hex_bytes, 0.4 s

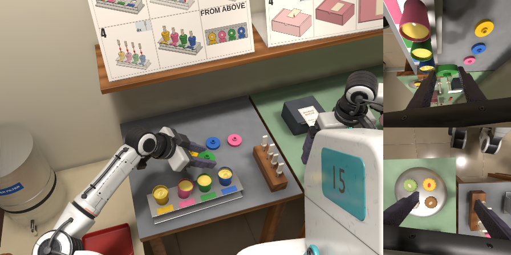R 356 762 543, 0 100 0, -100 0 -9, 128. L 9 798 578, 62 72 32, -45 -1 89, 51. Base. Camera 932, -3 75 66, 100 5 0

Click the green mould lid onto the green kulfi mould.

8008008008008008000008F85F970F97E83198BAD6800800800
